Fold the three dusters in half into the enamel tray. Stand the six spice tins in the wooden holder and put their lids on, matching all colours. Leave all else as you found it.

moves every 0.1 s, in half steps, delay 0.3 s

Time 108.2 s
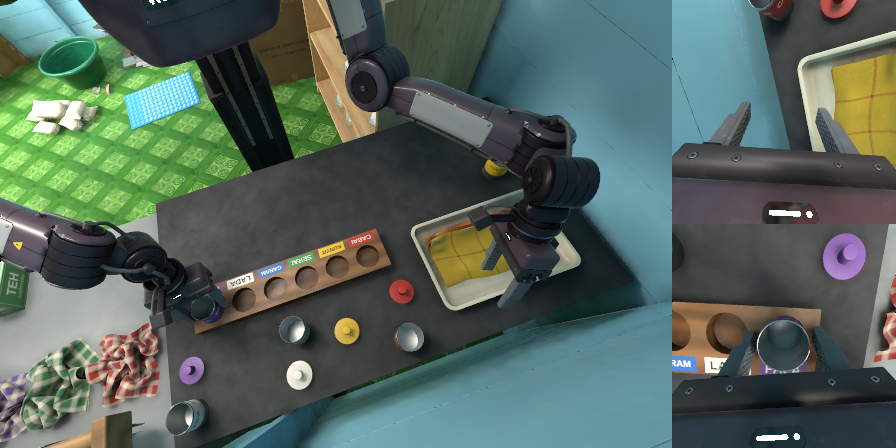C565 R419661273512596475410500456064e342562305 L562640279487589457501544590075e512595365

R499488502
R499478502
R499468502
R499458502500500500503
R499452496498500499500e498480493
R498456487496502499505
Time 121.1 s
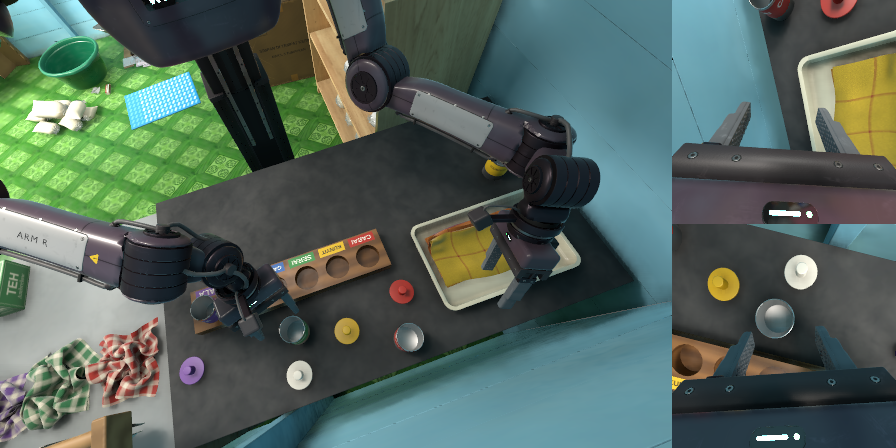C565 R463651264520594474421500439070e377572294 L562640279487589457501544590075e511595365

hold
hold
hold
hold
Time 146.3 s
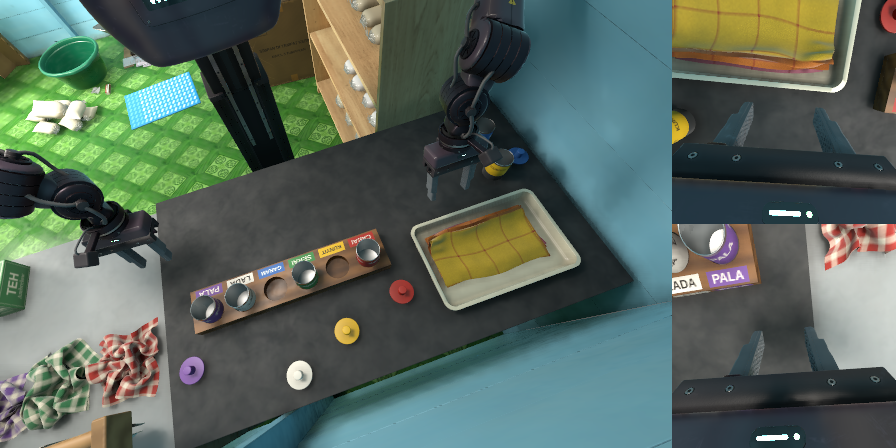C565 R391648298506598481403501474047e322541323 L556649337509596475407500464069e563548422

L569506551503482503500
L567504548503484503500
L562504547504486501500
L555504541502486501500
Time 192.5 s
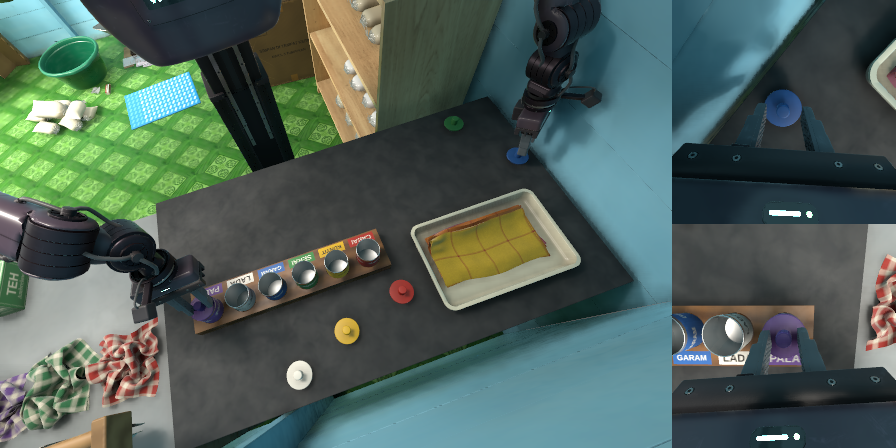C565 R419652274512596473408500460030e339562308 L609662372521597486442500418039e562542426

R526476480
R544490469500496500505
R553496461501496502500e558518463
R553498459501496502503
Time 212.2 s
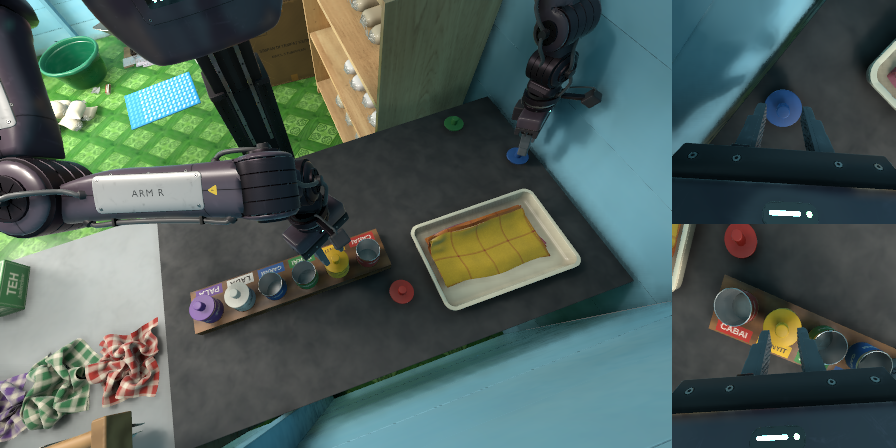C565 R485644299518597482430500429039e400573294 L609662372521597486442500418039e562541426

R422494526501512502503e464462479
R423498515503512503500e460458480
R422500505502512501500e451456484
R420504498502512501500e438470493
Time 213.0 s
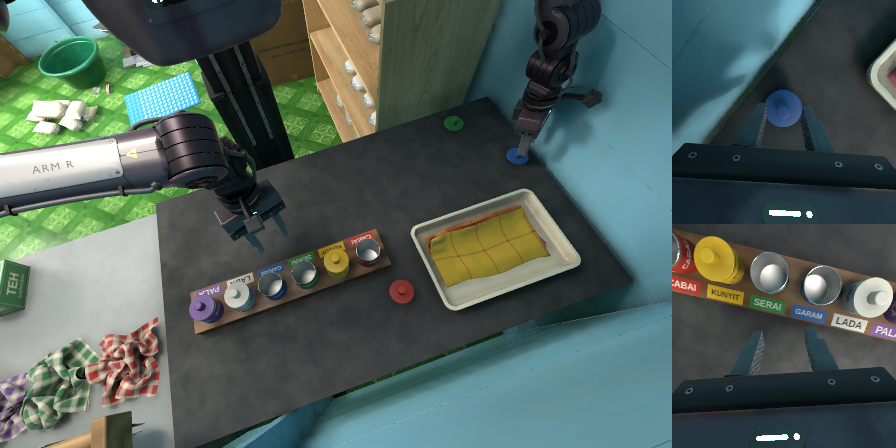C565 R453643305513597481418500443050e376558288 L609662372521597486442500418039e562542426

R419506492500512500504
R419506492502512501500
R419506492501512502500e429474532
R419506492499514502500
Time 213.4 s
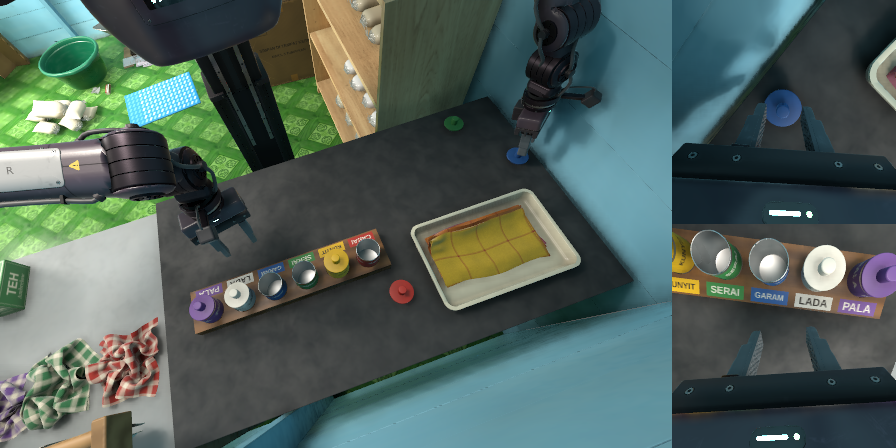C565 R435644303511597481413500451054e357556293 L609662372521597486442500418039e562542426

R422506490500514500503
R419508492502512501500
R421506494500512500500
R425506493500510500500
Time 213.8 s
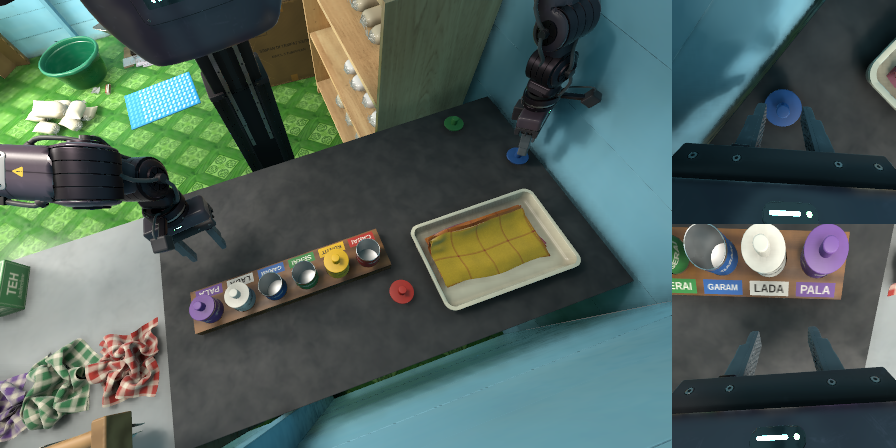C565 R418645301508598480408500460057e340550302 L609662372521597486442500418039e562542426

R433506493500510500503
R443504494500508500500
R454502495501508498500
R463502498
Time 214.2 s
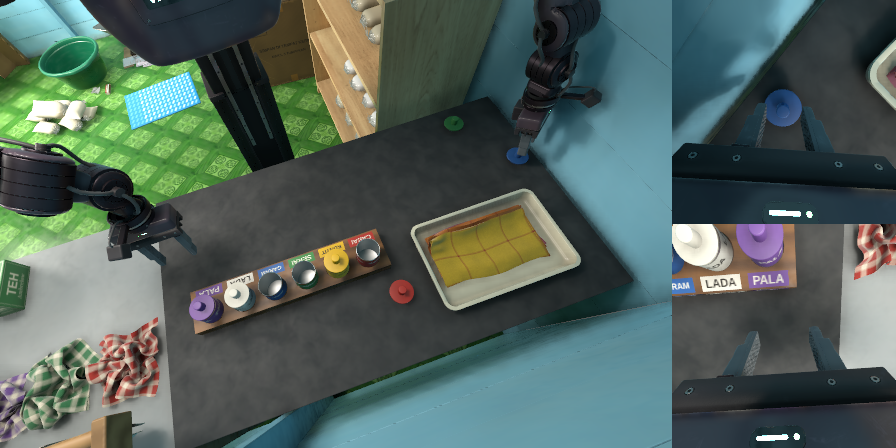C565 R401647299506598480405499468060e327543315 L609661372521597486442500418039e562542426

R473502499500504500500
R485502500
R494500498
hold
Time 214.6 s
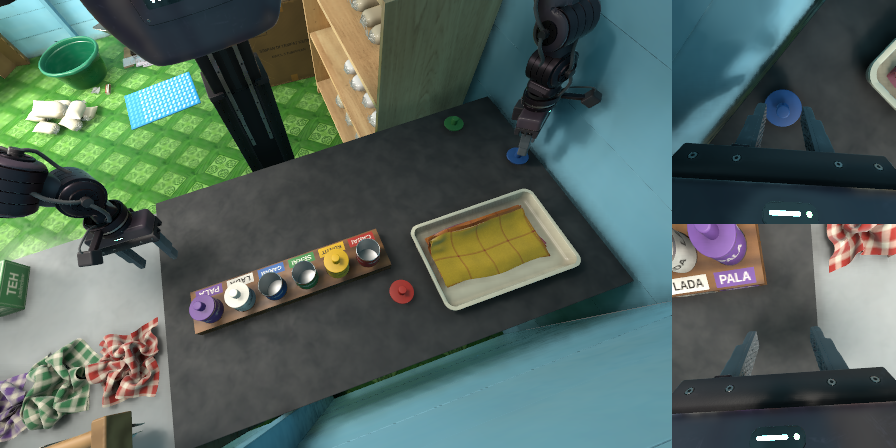C565 R392648298506598480404500473060e323539322 L609662372521597486442500418039e562542426

hold
hold
hold
R499500502
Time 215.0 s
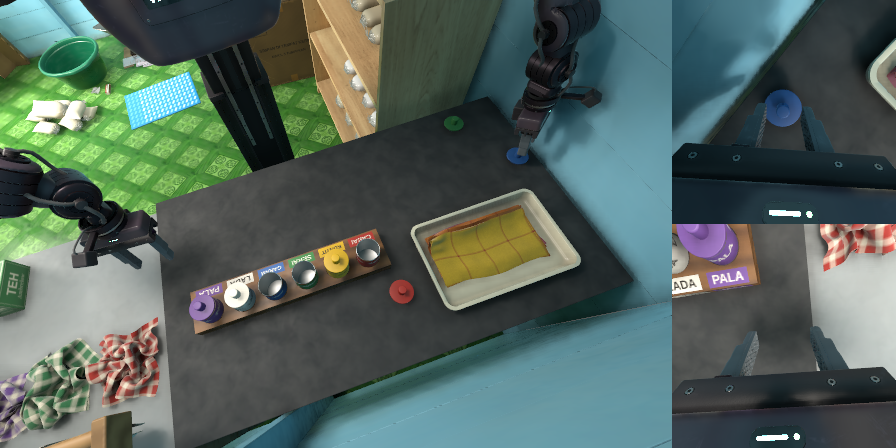C565 R391648298505598480404500474060e322539322 L609662372521597486442500418039e562542426

R499502502
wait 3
L499504502500500500497
L498510501
L497516503
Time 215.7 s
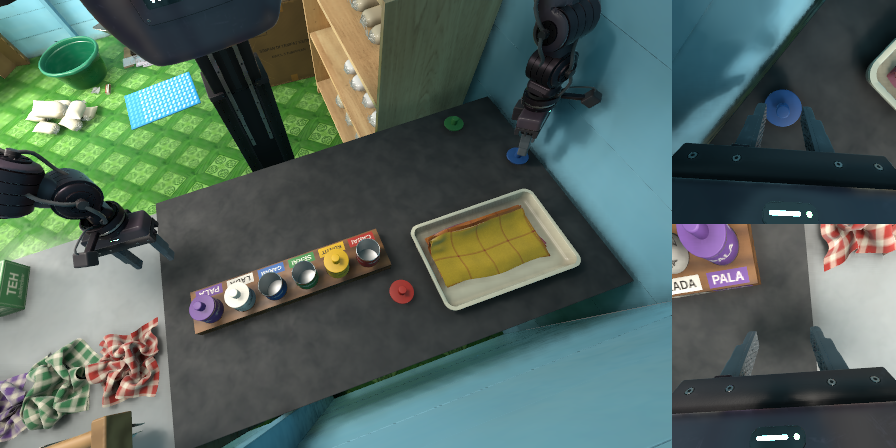C565 R391648298505598480404500474060e323540322 L609662372521597486442500418039e562542426

L497518503
L497518503
L497518503498498499500
L498516501
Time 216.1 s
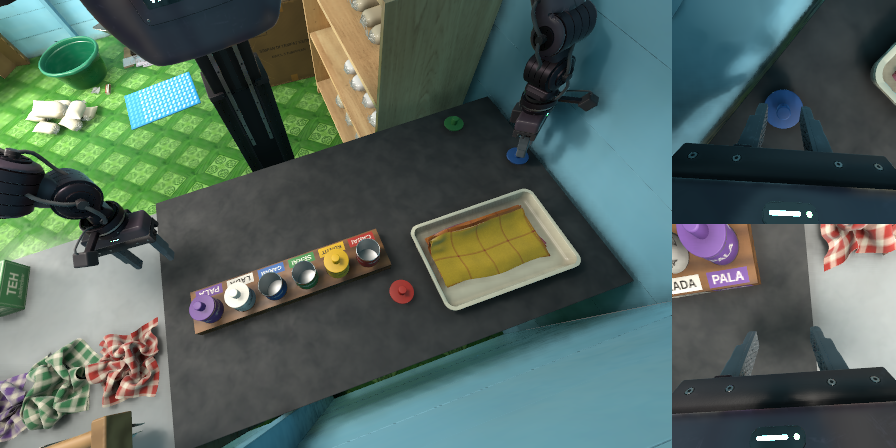C565 R391648298505598480404500474060e323539322 L609665373520597486442500418036e562544425

L498512501e504504487
hold
L500498500500500500500
hold
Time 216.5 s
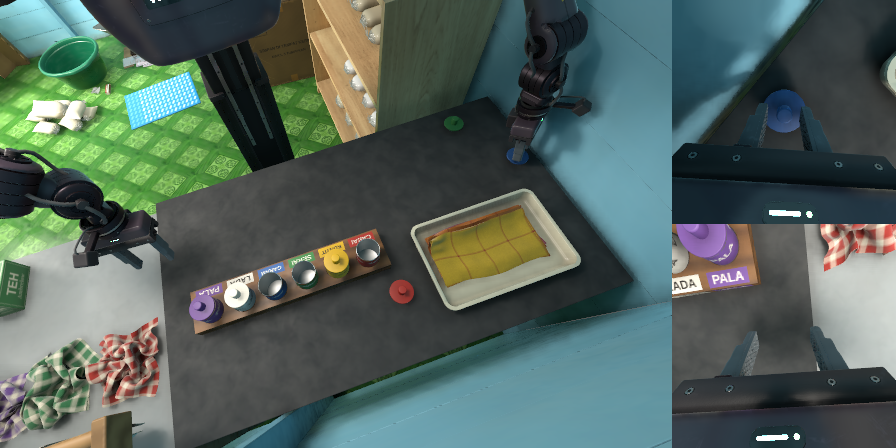C565 R391648298505598480404500474060e322540322 L608669373521597486443500418036e563545423

L498498501500500500474
hold
hold
hold
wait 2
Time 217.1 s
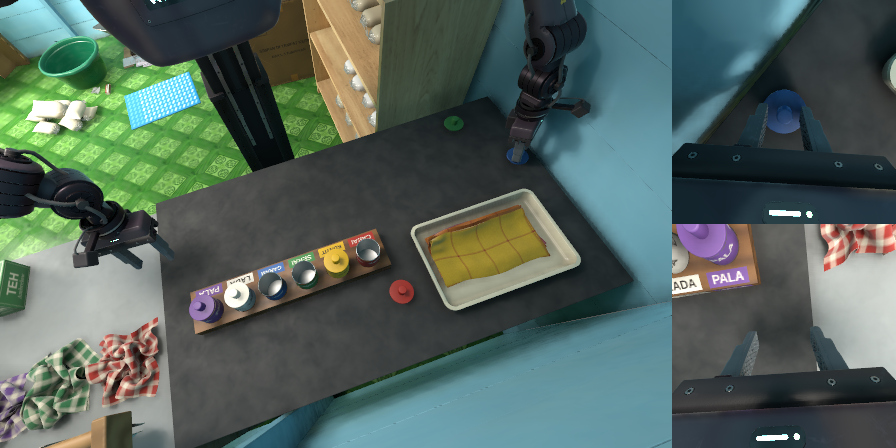C565 R391648298505598480404500474060e322540322 L609669373520597486443500418036e563545422

hold
hold
hold
L498498501500500500490
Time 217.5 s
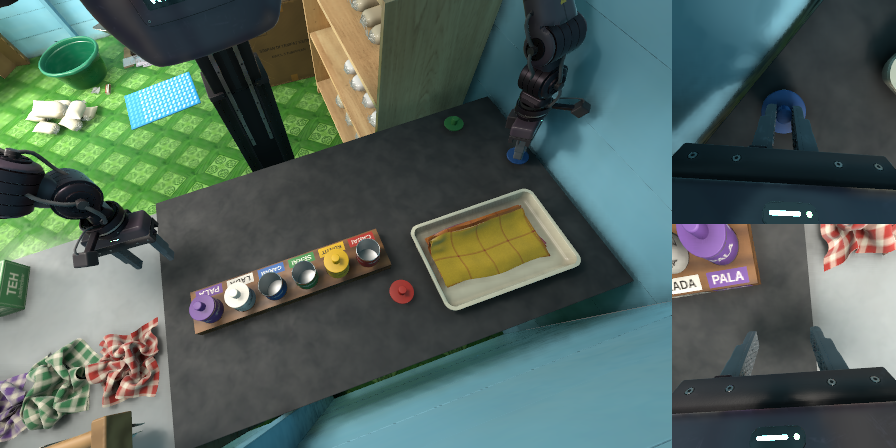C565 R391648298505598480404500474060e322540322 L609669373520597486443500418016e563545422

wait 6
L498490501
L498482501500502500500
L496474499
L494470498500502500500
L492468498500504500500
L487470496500506500500
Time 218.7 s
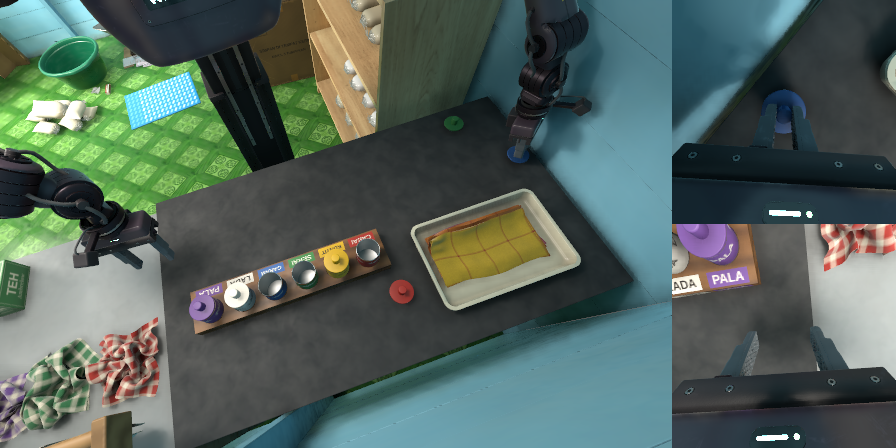C565 R391648298505598480404500474060e322540322 L608667373520597486443500418016e563543424

L472476490500508500500
L457480482500510500500
L448484477500510500500
L443484475500512500500
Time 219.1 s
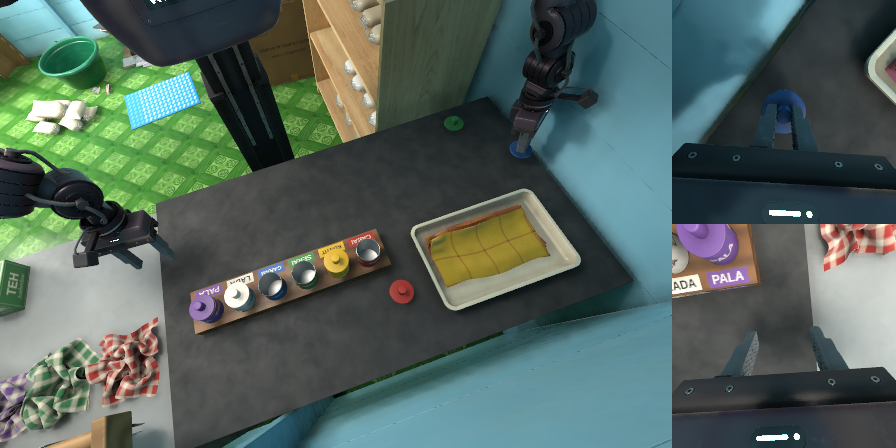C565 R391648298505598480404500474060e322540322 L606661372520597485440500420016e562540428

L437484474500516500500
L433482471500516500500
L430482468500516500500
L428482469500516500500
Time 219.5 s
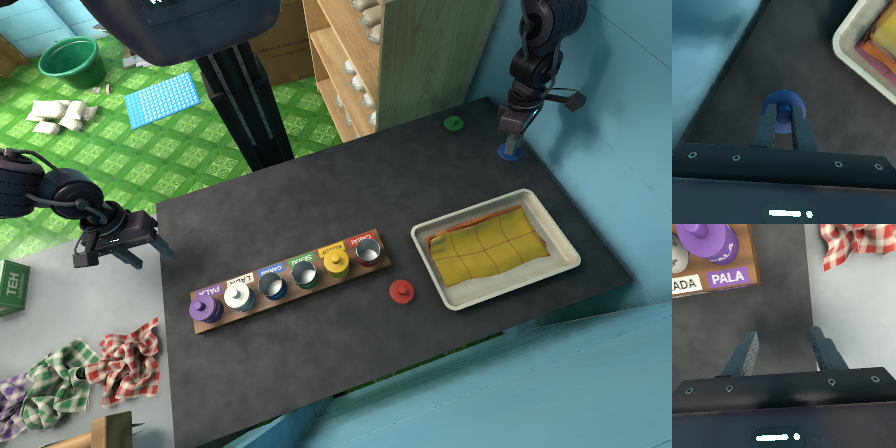C565 R391648298505598480404500474060e322540322 L594657367518597484433500426016e561538430

L428484469500516500500
L428482469500516500500
L428482469499518502500
L428482469499518502500
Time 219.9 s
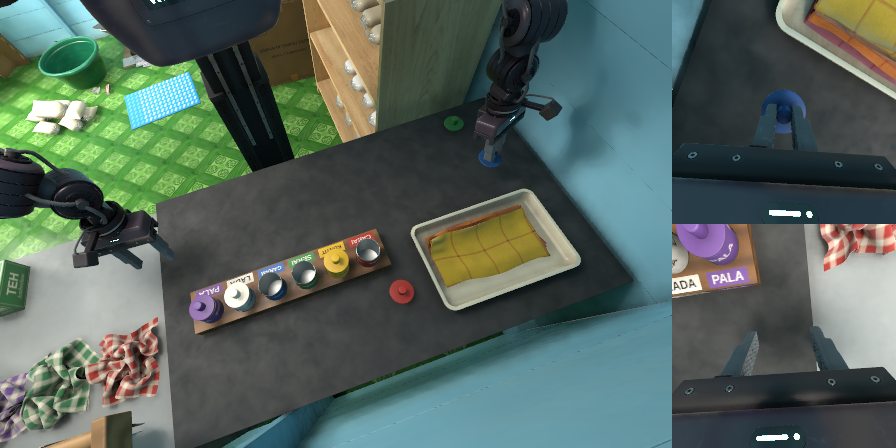C565 R391648298505598480404500474060e322540322 L579653360516597482424500435016e561537430

L430484470500516500500
L428484469498516499500
L428488469500516500500
L428492469500514500500
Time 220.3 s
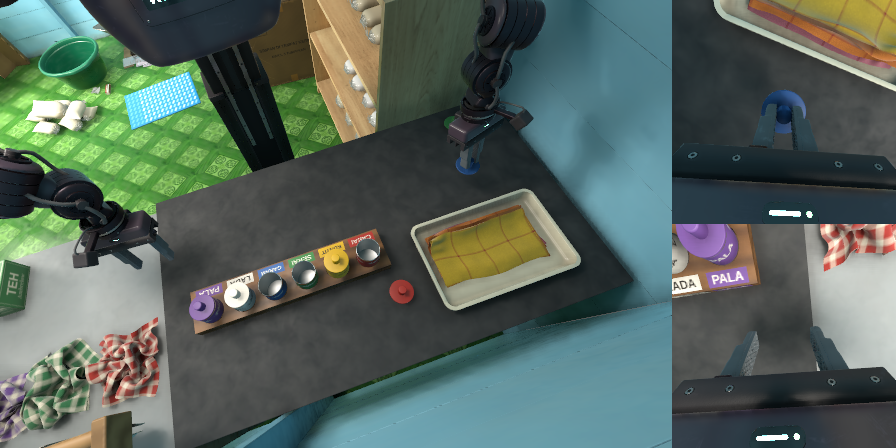C565 R391648298505598480404500474060e322540322 L563650353513597479416500446016e562539428

L426494467500514500500
L428496469500514500500
L428496469500514500500e505528452
L428496469500514500500e505526445
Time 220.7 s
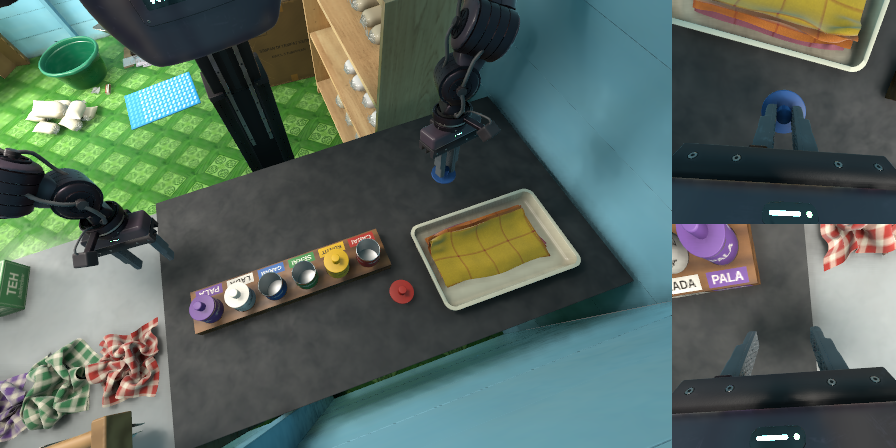C565 R391648298505598480404500474060e322540322 L548648345511597478410500456016e563544421

L428494467500514500500
L428496469500514500500
L426496468500514500500
L426494468500514500500
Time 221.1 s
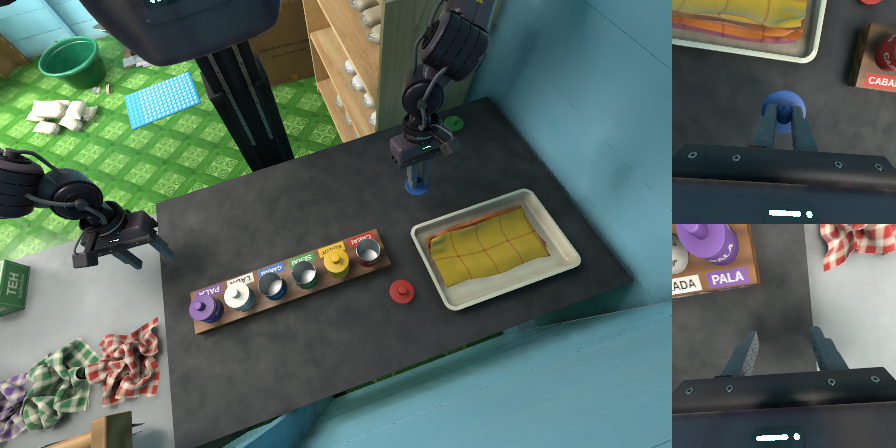C565 R391648298505598480404500474060e322540322 L532647338509597477406500466016e564550410

L428494469500514500500
L430496470500514500500
L430496470500514500500
L428496469500514500500e473526426
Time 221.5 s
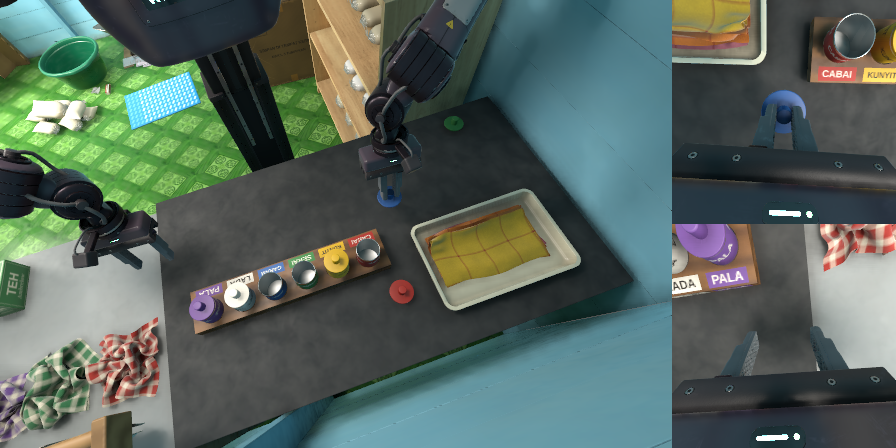C565 R391648298505598480404500474060e322540322 L515646330506597476403500476016e562558396

L428496469500514500500e469520425
L428496469500514500500e466520428
L428494469499514502500e461520433
L427494471499514502500e458516434
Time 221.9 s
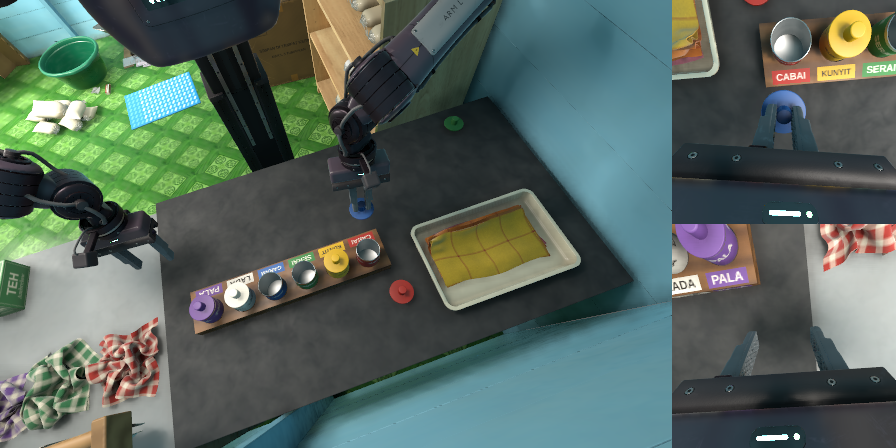C565 R391648298505598480404500474060e322539322 L499645323503597476401500487016e556564380

L430494470500514500500e456498427
L430496470498514499500e454490427
L430496470498514499500e454492435
L432496468500514500500e450484436
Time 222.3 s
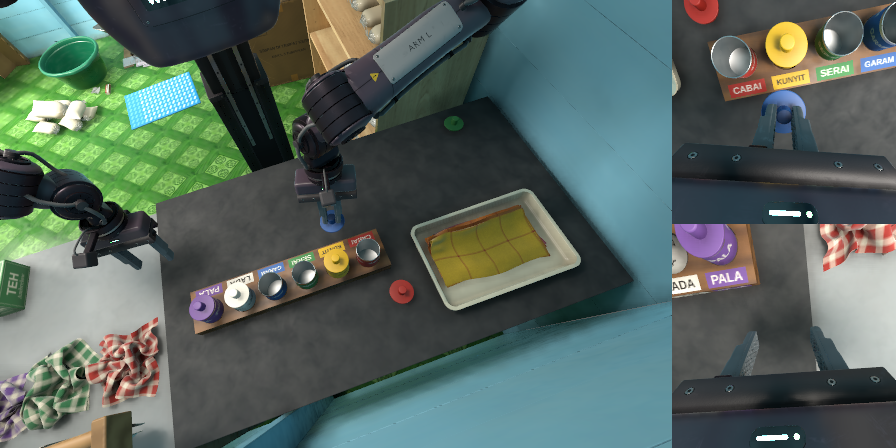C565 R391648298505598480404500474060e322539322 L483645316500597476400500498016e547567364

L441498458500512500500e450484442
L452502449499510502500e451492455
L461502445499508502500
L467502449500506500500
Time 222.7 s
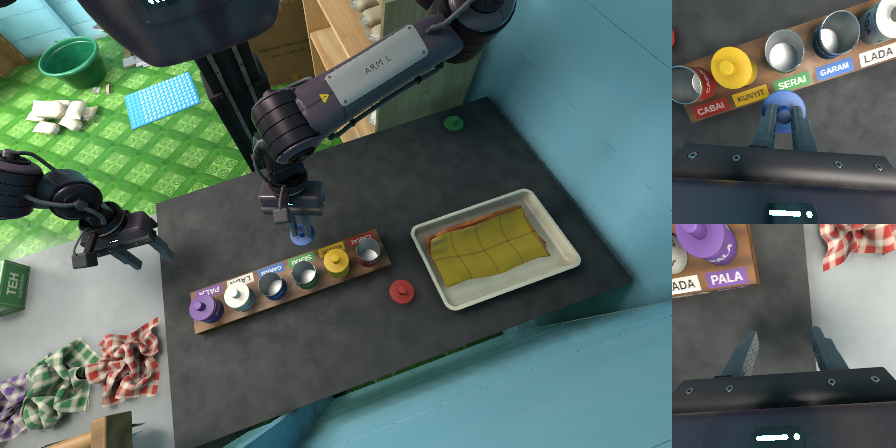C565 R390648298505598480404500474060e322539322 L468644308498597475400501509016e536564350

L469502454500506500500
R501498502 L472502459498506501500
L475502464498506501500
L478502469
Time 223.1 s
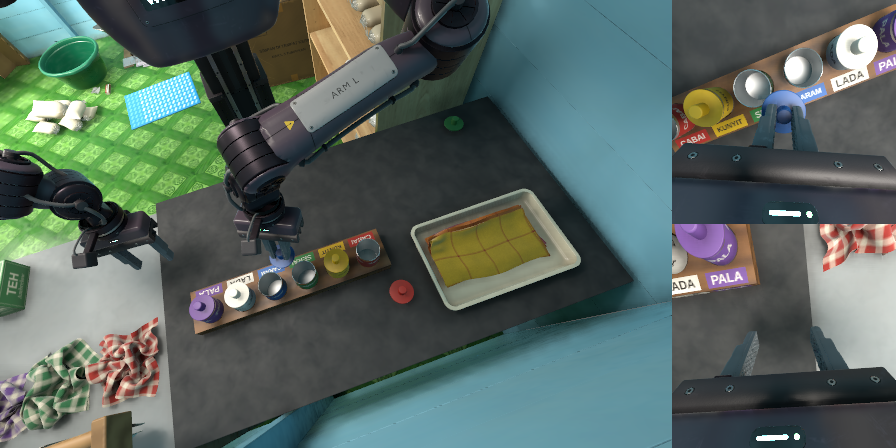C565 R391648298505598480404500474060e322540322 L459645296497597476401500514016e526563343

L484504477500502500500
L490508485500502500500
L496512493
L500512500
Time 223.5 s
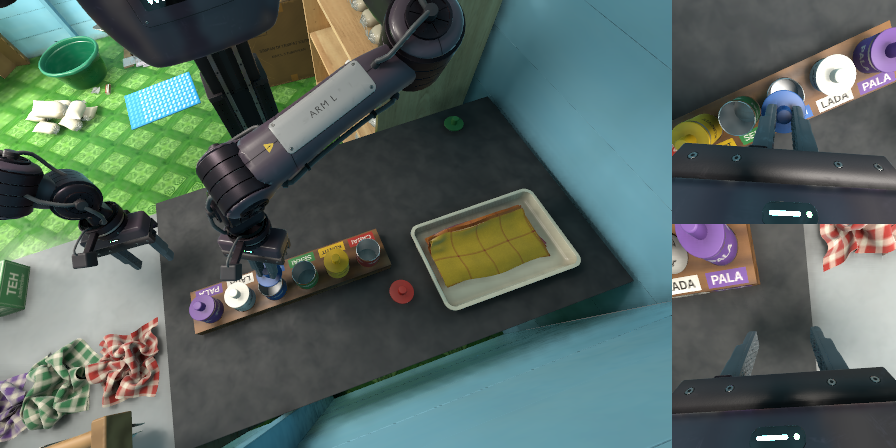C565 R391648298505598480404500474060e323540322 L454646287495597476402500518016e520563340

L501508502
hold
hold
hold
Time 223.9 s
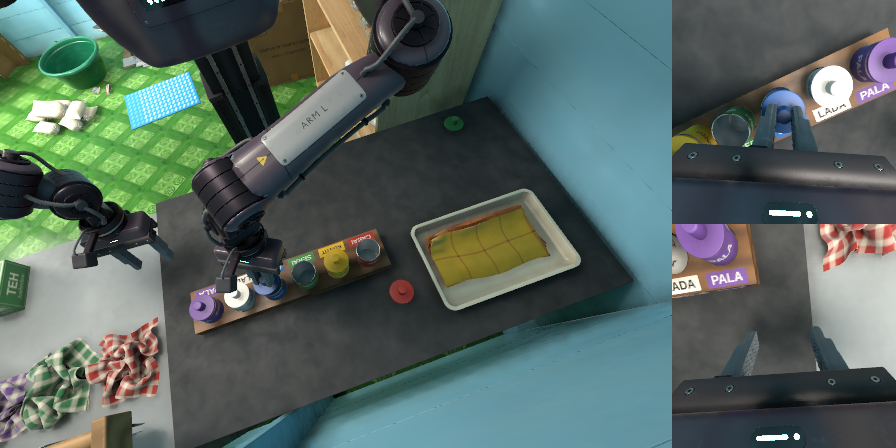C565 R391648298505598480404500474060e323540322 L453649286495597476402500519016e518564340

hold
hold
L503498505
hold
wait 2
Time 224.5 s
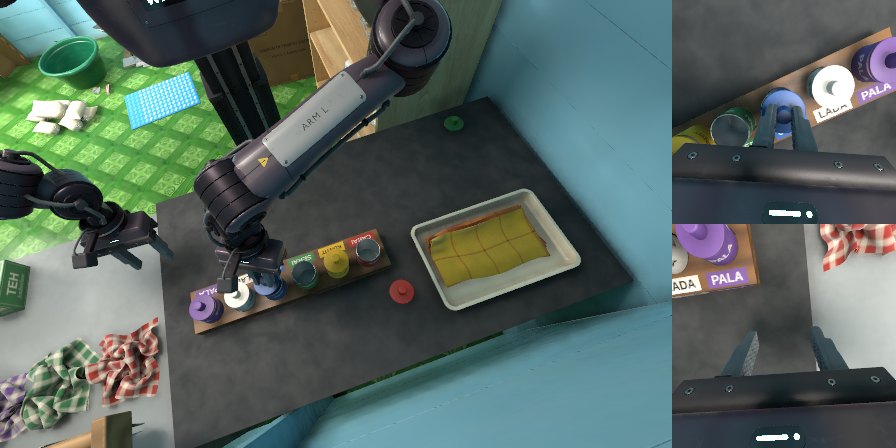C565 R391648298505598480404500474060e323540322 L453649286495597476402500518016e518564340

L503502503
L506504502
L506504502
L503504503
L501504502
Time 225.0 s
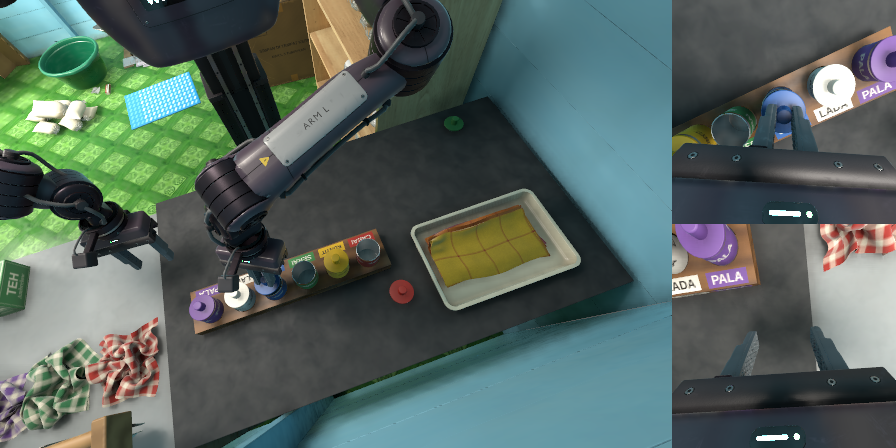C565 R391648298505598480404500474060e323540322 L453650286495597476402500518016e519565340

L501504502
L501506502
L501506502
L499504502
